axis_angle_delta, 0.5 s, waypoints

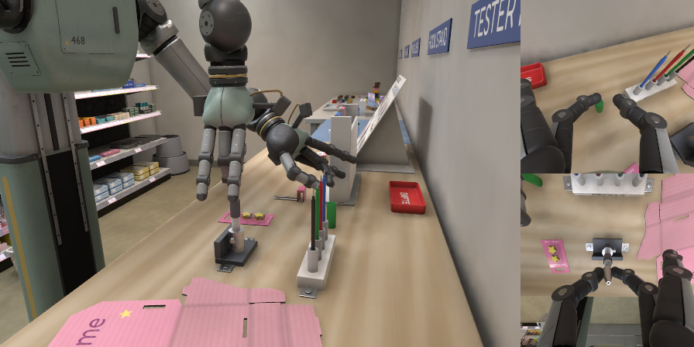R 555 -162 959, 0 0 -100, 21 -98 1, 6, tips 0 -12 144, 23 85 143, 0 12 146, -23 87 141. L 663 -5 914, 76 -28 -58, -35 -94 0, 16, tips 0 18 145, 23 -102 129, 0 -16 146, -23 -102 129. Camera 838 -689 1134, -39 88 -27, 92 40 -3

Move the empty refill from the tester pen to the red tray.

right position: 0.7 -2.3 5.4; rotation: 0.90 -0.41 -0.12 4.9; gripper: 0.0; thumb: 0.0 2.0 -1.0; index: 0.0 0.0 0.0; middle: 0.0 -2.8 -1.6; ring: 0.0 0.0 0.0
left position: -9.2 -9.8 5.2; rotation: -0.24 -0.72 0.65 6.8; gripper: 1.7; thumb: 0.0 0.0 0.0; index: 0.0 0.0 0.0; middle: 0.0 0.0 0.0; ring: 0.0 0.0 0.0
